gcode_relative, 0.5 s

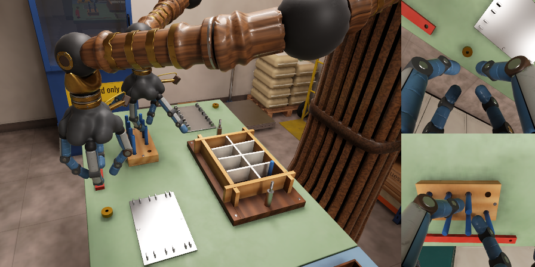R 680 -137 965, 0 0 -100, 70 71 0, 24, tips 0 -22 179, 146 0 158, 0 22 179, -146 0 158. L 842 125 1007, -1 0 -100, -99 13 1, 41, tips 0 30 179, 31 0 179, 0 -30 179, -31 0 179. Base. Camera 829 722 1475, -32 -78 -53, -94 35 5

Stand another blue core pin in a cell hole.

T1 G91 G1 X-0.4 Y0.4 Z-14.8 A0.0 B0.0 C0.0 S12.2
T1 M100 (thumb) 0.0 6.4 0.1
T1 M100 (middle) 0.0 -6.5 0.1
T2 G91 G1 X0.2 Y0.3 Z0.0 A0.0 B0.0 C0.0 S41.3
